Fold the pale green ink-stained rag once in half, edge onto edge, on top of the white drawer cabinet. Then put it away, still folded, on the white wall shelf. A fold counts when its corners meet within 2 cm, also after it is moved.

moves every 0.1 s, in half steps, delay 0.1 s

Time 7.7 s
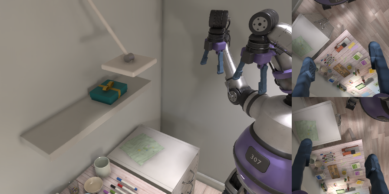C531 R571607487500600500544500410100e595589554 L587595426500600500544500410100e641578382

hold
R498500502
R491502506498506502500
R480504514496516503500
R468508526495524505500
R454512538493532507500e489530530
R441518546491542508500e482540538
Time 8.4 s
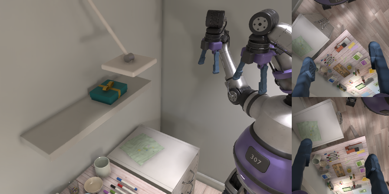C531 R567608490498600498534499406100e595591556 L587595426500600500544500410100e641578381

R430528554489552508500e483548541
R424536564487558508500e485556545
R419544571487564508500e483564545
R414556577487570506500e479574546
R410570578485574505500e477586544
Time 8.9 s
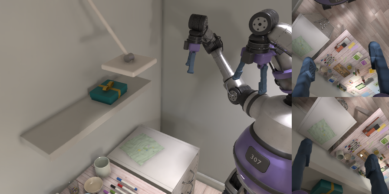C531 R547616506488599490484488402100e590606568 L587595426500600500544500410100e641578381

R408582578485578505500e476592539
R409594574486580502500e475598533
R414606565486580502500
R418618554486578502500
R426624543486576502500
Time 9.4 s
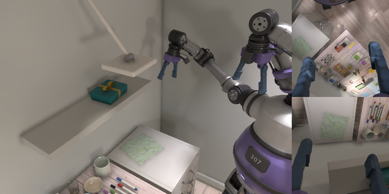C531 R522640527477597489423475441100e583632578 L587595426500600500544500410100e642578381

R432628528488574500500
R437628509488570500500e475608486
R444626493488566502500e474610476
R428666496488566492500e477604469
R481510507498500498500
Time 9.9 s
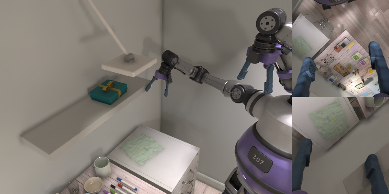C531 R510664531466594493406466495098e577660577 L590594424498600501544502410100e642578381

hold
hold
hold
hold
R494514499
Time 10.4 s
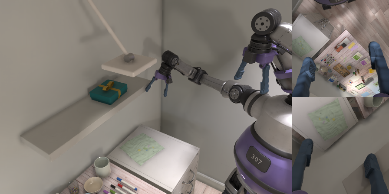C531 R509664531465593493407464494097e576661577 L588595426499600500544500410100e641578381

R505520491e504504501
R518532477497504494500e506512501
R531534466497508496500e506526501
R514544465494516501500e504524497 L504498499
R484556468492526501500e502512500
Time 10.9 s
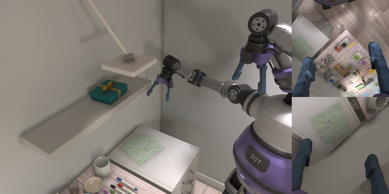C531 R513670526466594493406466499100e577665576 L587595426500600500544500410100e641578381

R466564469490532502500
R464562469488532504500
R466560469488532504500
R464560469490532504500e487494494
R463560472490532504500
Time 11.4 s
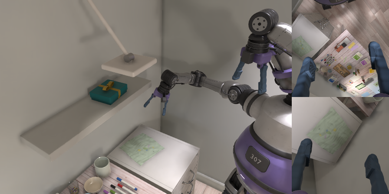C531 R506687518462592495411465528100e577664576 L587595426500600500544500410100e641578381

R462562468488532504500
R464562469488532504500
R466560469491530506500
R469554473493528505500
R474546476492524503500
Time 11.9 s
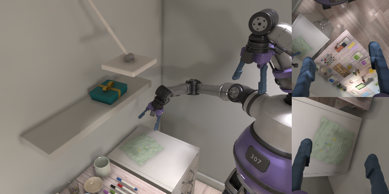C531 R496704509458591498425467557100e570678567 L587595426500600500544500410100e641578381

R481536483494518503500 L500500500
R488522490496512503500
R493510495
hold
hold
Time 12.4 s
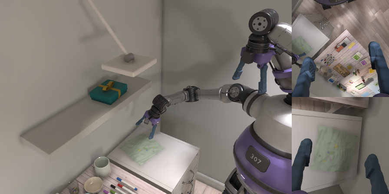C531 R491712505456590501435468569100e567685561 L587595426500600500544500410100e641578381

hold
R500504500498504498500
R500508500498510498495
R498514498496518499500
R497520496493524497492
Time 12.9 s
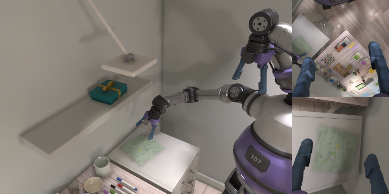C531 R491714505457590502439470573095e567686561 L587595426500600500544500410100e641578381

R495526495493528495500
R495528495493532495495
R495528495493534495500
R495528493491532495495
R497530492491532493500e495528470
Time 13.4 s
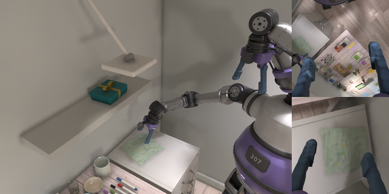C531 R490721504463592507462478590081e565691555 L587595426500600500544500410100e641578381

R497530494491534493495
R495528495493534495500e493510481
R495528495493532495495e490500488
R495528495491532495500e491504485
R495530495491532495496e493506485
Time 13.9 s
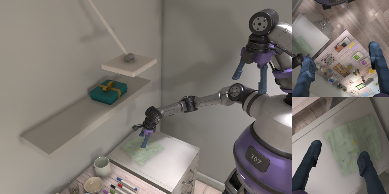C531 R489729502471595510491487599070e563696549 L587595426500600500544500410100e641578381

R495528493493532495500e493508481
R495528493493534495495e494510479
R497530492491534495500e495506483
R497530494491532495495e494500489
R495528495491532495500e493504485
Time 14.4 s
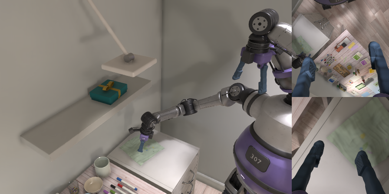C531 R487737500479597510523494597057e561698543 L587595426500600500544500410100e642577381

R495528493491534495495
R497528492491534495500
R497528492493532495495
R495528495493532495500
R495528493491532495495
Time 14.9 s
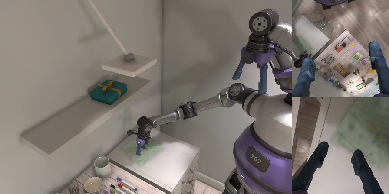C531 R486745498487599508552500585046e560700538 L587595426500600500544500410100e642578381

R495528493491532495500
R495532495493532495500
R492546501495524497500
R489556508496512499500
R489550510498504500500
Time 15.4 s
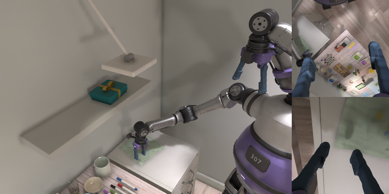C531 R484756498493600504573502568041e560703532 L587595426500600500544500410100e641577381

R493534507
R496516503
R498504500500500500500
R500500500
hold
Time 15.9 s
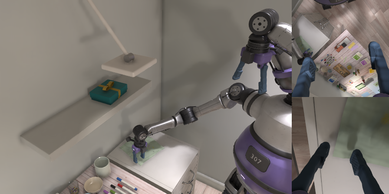C531 R483762499493600504574502568041e560704530 L587595426500600500544500410100e641577381

R502502500
R506510499
R512522496502498498500
R513530494
R513532494502498498500
R508528499
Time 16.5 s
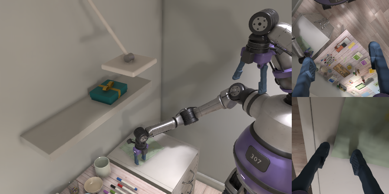C531 R485767498494600505573501568041e561706529 L587595426500600500544500410100e641578381

R502522500
R502516502
hold
hold
R505510503500500500486
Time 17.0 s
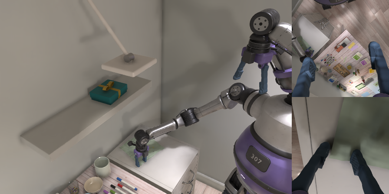C531 R486769498495600505573500569041e561706528 L587595426500600500544500410100e641577381

R507506505500500500472
R507506507
R505506505498500500490
R505506505498500500494
R505506507500500500494
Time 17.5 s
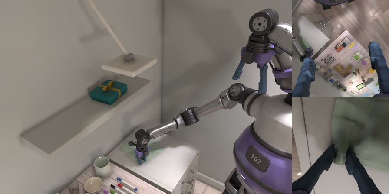C531 R487770499495600505573500569012e562707530 L587595426500600500544500410100e641578381

hold
R502502502500500500495
R505496503496500503500
R505486507493500507500e520510525
R506474509489500510500
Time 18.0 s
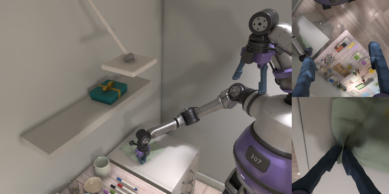C531 R488770500495600504573501569002e563707532 L587595426500600500544500410100e641578381

R510468509486500513500
R514468510484500513500
R516470513482500513500
R517472517480500515500
R522476521480498515500
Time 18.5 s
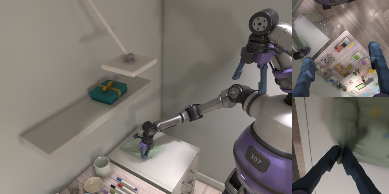C531 R491762502483598491571519567002e572708544 L587595426500600500544500410100e641578381

R524478520480498515500
R524478520478498516500
R526480522478498516500
R529484526478498516500
R531494525478498516500
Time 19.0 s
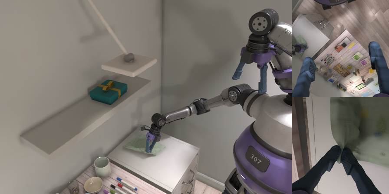C531 R498755508468591472566542562002e587707559 L587595426500600500544500410100e641578381

R533502527478496516500
R536510531478496516500
R536518534478496516500e578514505
R538524534478496516500
R538528534480496514500
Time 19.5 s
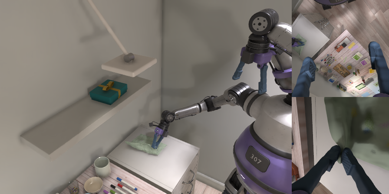C531 R507756517457577453556564553002e608708566 L587595426500600500544500410100e641578381

R534530531486496511500
R529532526489498508500
R523530518491498506500
R516524513494498503500
R508514509
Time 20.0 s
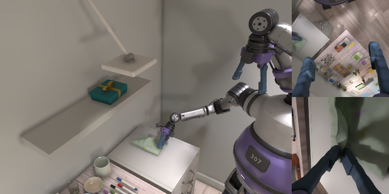C531 R516764524452565441548576545002e621712563 L587595426500600500544500410100e641578381

R502506502
hold
hold
hold
R503500504498496500500
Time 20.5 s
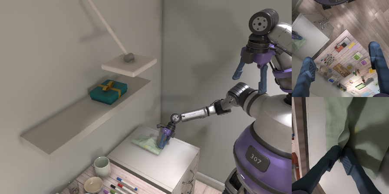C531 R517766525452565441547576544002e622712563 L587595426500600500544500410100e641578381

R507500507498492500500
R508500509500492500500
R508500509500492500500
R510500509500490500500
R510500509500490500500
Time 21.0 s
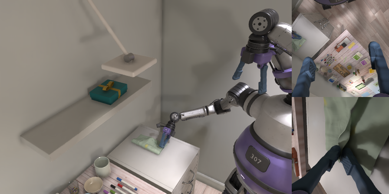C531 R519766527456564437544576547002e621712564 L587595426500600500544500410100e641578381

R510500511500492500500
R508500511500492500500
R508500509500490500500
R505500507500492500500
R505500503500496500500
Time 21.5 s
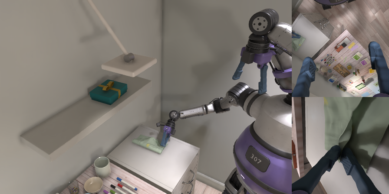C531 R521766530461564434540576551002e620710565 L587595426500600500544500410100e641578381

hold
hold
R500500500
R500500500500500500516
R500496500
R500490500500500500524
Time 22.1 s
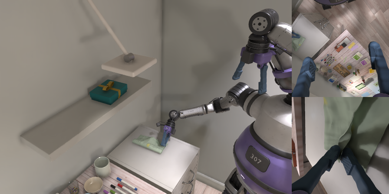C531 R522766530462564433539576551010e620710565 L587595426500600500544500410100e641578381

R500488502
R503486506
R506482511
R509476517
R512468522
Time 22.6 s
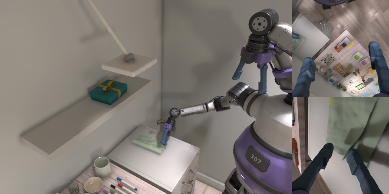C531 R523762532462564434539576551028e621708567 L587595426500600500544500410100e641578381

R511460527502498502511
R496456527513496504500
R479456522523494504523
R466462516527490506500
R459466511529490505512e459470523
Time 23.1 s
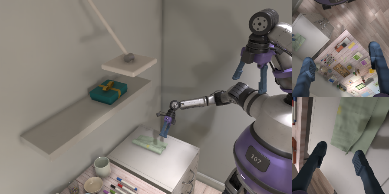C531 R521750539462571440535571562051e622701573 L587595426500600500544500410100e641578381

R457468509532490507500
R457468509534490507512
R457468509532492507500
R457468509532492507513
R457468509532490507500
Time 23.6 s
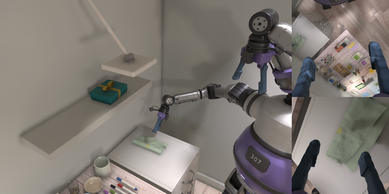C531 R509742541462584460525550583079e610691579 L587595426500600500544500410100e641578381

R459468509531490505509
R463472508529492505500
R467476508523494506504
R477482506517494503500
R485488505512496502500
